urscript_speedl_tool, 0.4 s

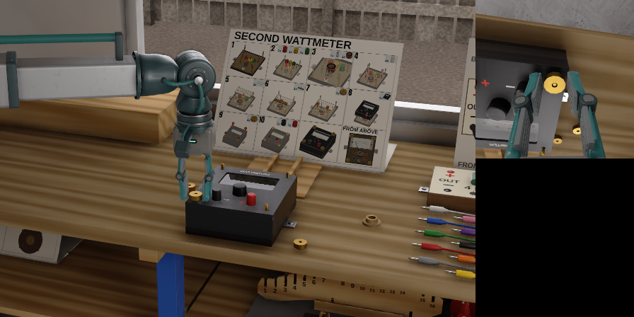R -76 617 1352, 0 100 0, -99 0 13, 29. Base. Camera 702, 0 38 93, 100 -1 0

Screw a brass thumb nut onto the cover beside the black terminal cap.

speedl(in_tool([0.000, 0.000, 0.000, 0.00, 0.00, -2.24]), a=5)
rq_move(177)
set_base([0.000, 0.000, 0.000])
